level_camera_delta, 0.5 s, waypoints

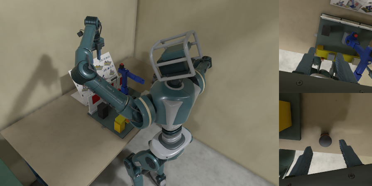R 275 958 1128, 0 100 0, 29 0 96, 57. L -209 542 893, 0 100 -1, 59 0 80, 44. Base. Camera 1029, 6 65 75, 100 -9 0

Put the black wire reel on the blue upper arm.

R499548500499503500500 L500500500 B500500500
